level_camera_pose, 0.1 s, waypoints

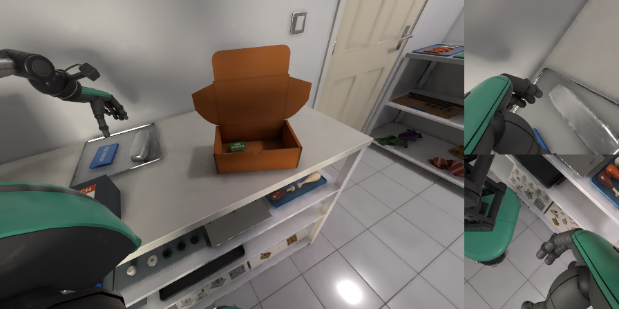R 395 378 -2, 7 88 -47, -67 39 64, 60, tips 15 9 124, 24 85 125, 6 85 125, -9 41 66, -22 39 59. L -395 246 470, 1 100 -1, 1 -1 -100, 90, tips 15 6 125, 21 -100 125, 4 -99 126, -13 -100 122, -27 -98 105. Base. Head 32 33. Camera 1274, -5 65 76, 100 8 0
R599595250507588453433539564060t500500500i500500500m500500500r500500500l500500500 L401562367501600499501499400090t500500500i500500500m500500500r500500500l500500500 B500500500 E500500

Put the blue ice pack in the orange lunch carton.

R599595250507588454433539564061i500501500m500500501 L398562368501600499517499402090t500499500l500499499 E499501
